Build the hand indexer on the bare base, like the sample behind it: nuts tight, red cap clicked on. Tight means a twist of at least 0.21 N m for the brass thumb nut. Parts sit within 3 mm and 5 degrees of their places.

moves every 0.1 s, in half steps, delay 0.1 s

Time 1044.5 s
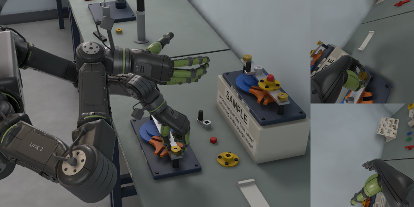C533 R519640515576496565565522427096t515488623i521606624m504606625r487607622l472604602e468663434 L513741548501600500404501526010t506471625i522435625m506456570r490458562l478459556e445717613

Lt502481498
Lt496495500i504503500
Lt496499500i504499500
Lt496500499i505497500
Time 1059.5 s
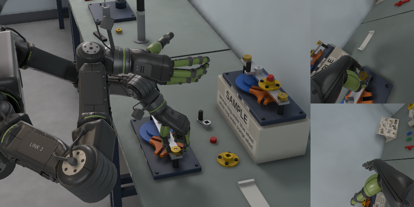C533 R519640515576496565565522427096t515488623i521606624m504606625r487607622l472604602e468663434 L513741548501600500404501526013t515472624i515433625m506456570r490458562l478459556e445717613

Lt496485496i504514496
Lt496484497i505515496
Lt497483497i505515496
Lt498482497i504515496
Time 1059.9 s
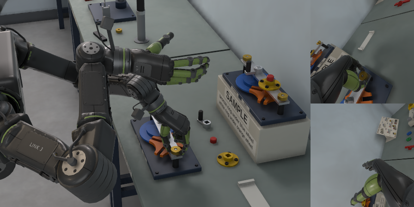C533 R519640515576496565565522427096t515488623i521606624m504606625r487607622l472604602e468663434 L513741548501600500404501526011t509472625i520434625m506456570r490458562l478459556e445717613

Lt499481497i502515496
Li500515496
Lt503482498i498514496
Lt496498500i504500500
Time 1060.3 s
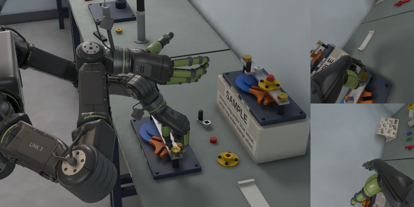C533 R519640515576496565565522427096t515488623i521606624m504606625r487607622l472604602e468663434 L513741548501600500404501526004t500467624i528439625m506456570r490458562l478459556e444717613

Lt495501500i505497500
Lt498502500i503496500
Lt505506500i497493500
Lt513508500i489491500
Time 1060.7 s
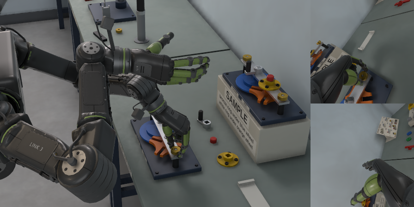C533 R519640515576496565565522427096t515488623i521606624m504606625r487607622l472604602e468663434 L514741548501600500403501526006t496468624i532437625m506456570r490458562l478459556e445717613

Lt517508500i484492500
Lt515504499i487497500
Lt508496499i493504500
Lt503488498i499512498
